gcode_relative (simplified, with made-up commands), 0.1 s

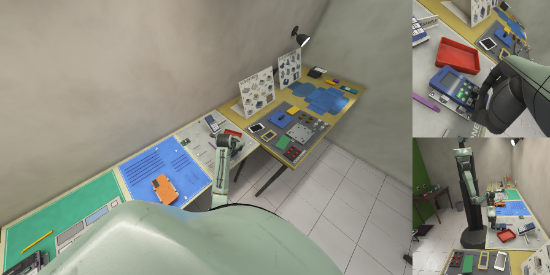R 564 234 59, 0 1 -100, 99 -16 0, 2, tips 22 40 129, 25 69 131, 8 54 76, -14 51 68. Base. Head 40 52. Camera 88 49 805, 47 40 -78, 64 -76 0

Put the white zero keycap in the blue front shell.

G91 G1 X1.3 Y-3.5 Z-2.1 A0.2 B0.0 C-1.9 S0.0
